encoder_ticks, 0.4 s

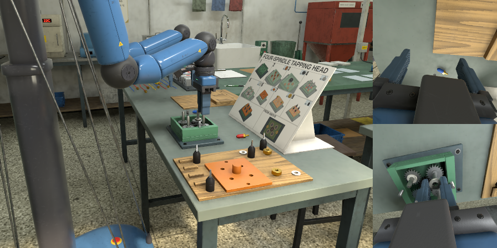R joints -28 5 100 0 -106 24, 421 -33 104, 0 0 -100, 8 -100 0, 23. L joints 22 5 103 0 -108 67, 432 361 115, 0 0 -100, 100 -2 0, 94. Torso joints 770. Base. Camera 126 -1031 415, 22 92 -33, 97 -23 0
1727,2110,3191,2046,844,2319,23,2303,2103,3223,2047,817,2805,94,770,0,0,2048

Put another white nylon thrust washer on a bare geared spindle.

1727,2107,3171,2046,866,2318,0,2303,2103,3223,2046,817,2805,94,770,0,0,2048
